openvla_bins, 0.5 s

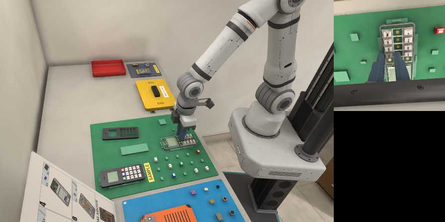R 53 91 891, -10 77 63, 30 62 -72, 16. Camera 645, 9 -78 -62

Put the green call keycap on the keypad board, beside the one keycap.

128 133 111 128 128 128 47
